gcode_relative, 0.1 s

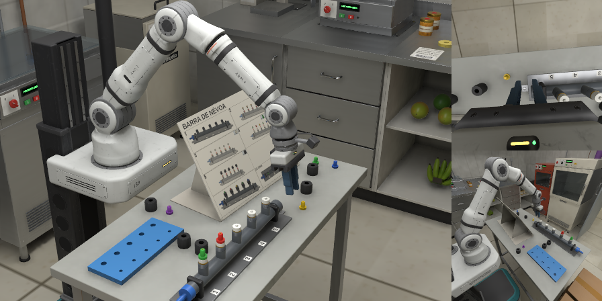R 666 34 101, 19 -1 -98, 0 -100 1, 23. Camera 1303 -1326 987, -47 75 -46, 85 53 -1

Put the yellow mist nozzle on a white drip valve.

G91 G1 X1.3 Y17.1 Z-10.9 A0.0 B2.8 C0.0 S23.2
